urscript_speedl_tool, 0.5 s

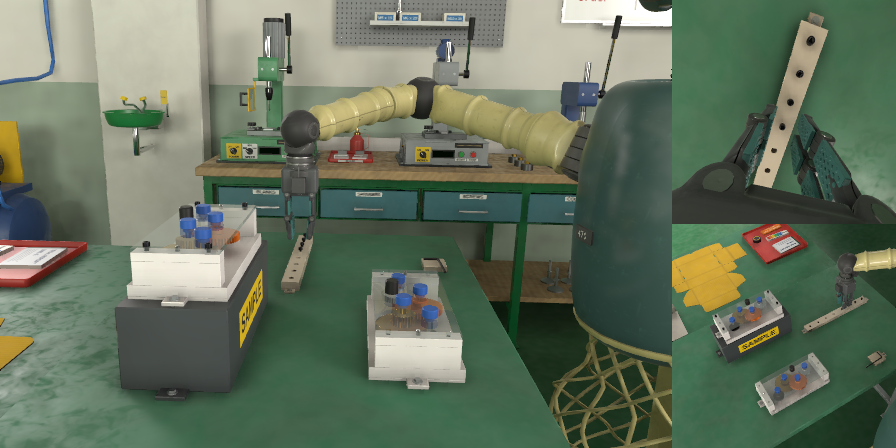R -77 353 1330, 1 100 0, 100 -1 -4, 30. Base. Camera 1271, 0 25 97, 100 -2 0

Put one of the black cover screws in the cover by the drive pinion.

speedl(in_tool([-0.003, 0.002, 0.036, 0.00, 0.00, -0.01]), a=5)
rq_move(208)
set_base([0.000, 0.000, 0.000])
